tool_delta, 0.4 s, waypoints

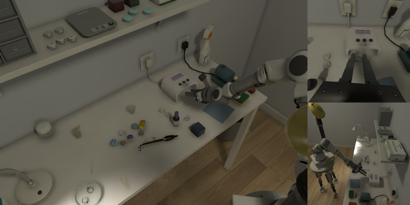R 170 840 851, -40 61 69, 87 0 50, 22. Camera 922, -1 73 68, 100 1 0

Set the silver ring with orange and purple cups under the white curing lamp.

R494519570513506492495
